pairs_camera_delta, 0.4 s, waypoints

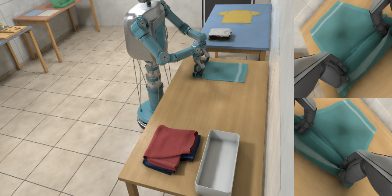R 418 -219 2172, -32 64 69, 87 50 -6, 4, tips 16 40 122, 21 58 124, 4 59 123. L 489 -329 2306, -32 64 70, -87 -49 6, 15, tips 15 -32 124, 21 -63 125, 4 -63 124. Base. Camera 1971, -13 -80 -58

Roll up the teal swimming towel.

R: position x=+1 y=+0 z=-1 rotation rx=+0.8 ry=-1.0 rz=+1.1 grip=+4 thumb thumb_x=-1 thumb_y=-4 thumb_z=+1 index index_x=+0 index_y=-1 index_z=+0 middle middle_x=+0 middle_y=+1 middle_z=+1 | L: position x=+1 y=+0 z=-1 rotation rx=+0.6 ry=-1.0 rz=+1.3 grip=+11 thumb thumb_x=+0 thumb_y=+4 thumb_z=+1 index index_x=+0 index_y=-5 index_z=+1 middle middle_x=+0 middle_y=-8 middle_z=+2 | base forward=+0 left=+0 turn_left=+0.0
